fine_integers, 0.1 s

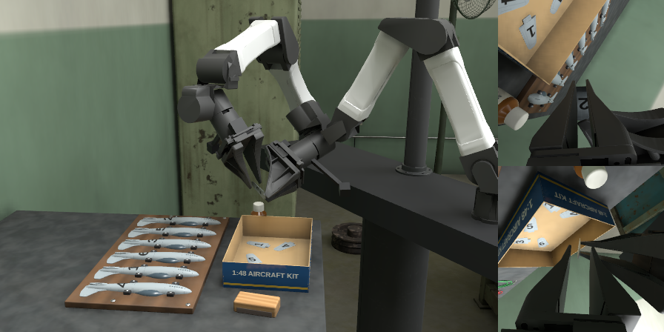R 409 -15 122, -25 59 -77, -95 0 30, 21. L 391 27 100, 93 1 -37, 32 50 81, 11. Camera 916 894 458, -46 -84 -28, -88 48 -1
40862,-1488,12189,-18580,20476,9377,2140,39096,2737,9975,10016,17465,6909,1117

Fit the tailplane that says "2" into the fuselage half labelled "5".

40852,-1495,12136,-18585,20468,9387,412,39106,2720,9990,10014,17464,6905,900
